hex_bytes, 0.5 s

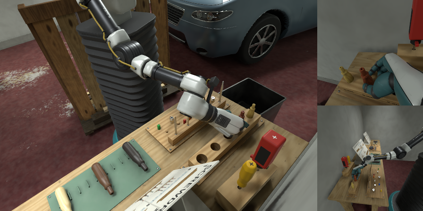R 254 529 455, 59 65 48, 63 0 -78, 11, tips 15 28 124, 15 64 125, 7 45 62, -10 42 56, -22 42 51. Base. Camera 598, -6 68 73, 100 9 0

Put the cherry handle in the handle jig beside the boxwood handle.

8028058007FD7EA7FDDB87F476D8217EF88E818800800800800800800800800800800800800
